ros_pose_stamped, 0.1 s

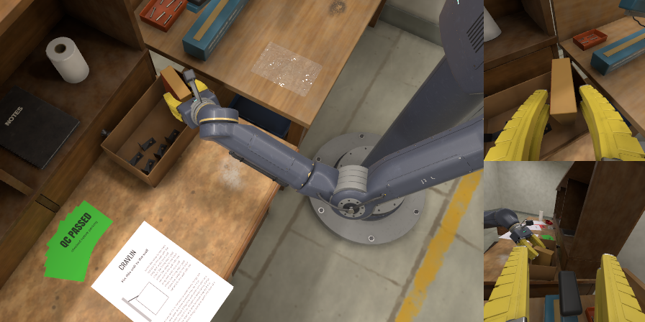R 632 -300 296, 71 70 -7, 70 -71 11, 110. L 733 -58 125, 40 -71 -57, -87 -49 0, 53. Camera 629 532 1120, -4 -36 -93, -100 9 0
right_pose: {position: {x: 0.6318, y: -0.3003, z: 0.2963}, orientation: {x: -0.662, y: -0.312, z: -0.644, w: 0.223}}
right_gripper: {position: 0.1101}
left_pose: {position: {x: 0.7333, y: -0.0576, z: 0.1248}, orientation: {x: 0.766, y: -0.446, z: 0.400, w: 0.234}}
left_gripper: {position: 0.0529}

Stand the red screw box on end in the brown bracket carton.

left_pose: {position: {x: 0.7335, y: -0.0576, z: 0.1253}, orientation: {x: 0.766, y: -0.446, z: 0.399, w: 0.234}}
left_gripper: {position: 0.0567}
